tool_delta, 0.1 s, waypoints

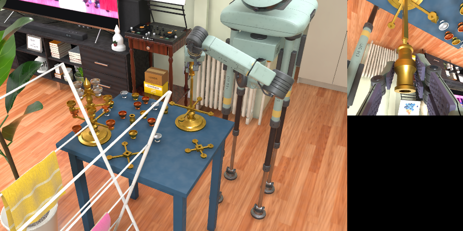R 85 729 1487, -3 80 60, -100 0 -5, 33. Base. Camera 1044, 0 56 83, 100 0 0

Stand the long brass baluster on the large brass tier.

R507499508500501501467 B500500500
